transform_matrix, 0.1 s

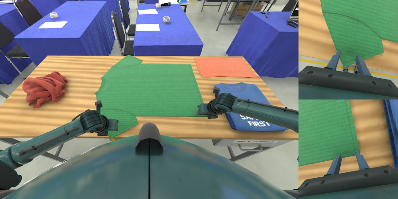R 454 -298 836, 36 -2 -93, 1 -100 2, 44. L 366 194 844, 34 0 -94, -1 -100 0, 48. Base. Head 0 52. Camera 104 0 1404, 62 0 -79, 0 -100 0
right matrix: 0.934 0.005 0.356 0.454 0.013 -1.000 -0.019 -0.298 0.356 0.023 -0.934 0.836; gripper: 0.044
left matrix: 0.941 -0.011 0.337 0.366 -0.011 -1.000 -0.002 0.194 0.337 -0.002 -0.941 0.844; gripper: 0.048
base: 0.000 0.000 0.000
head: 0.001 0.907

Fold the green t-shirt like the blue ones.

right matrix: 0.935 0.005 0.356 0.459 0.013 -1.000 -0.019 -0.300 0.355 0.023 -0.934 0.825
left matrix: 0.942 -0.011 0.336 0.366 -0.011 -1.000 -0.002 0.193 0.336 -0.002 -0.942 0.834
head: 0.002 0.907
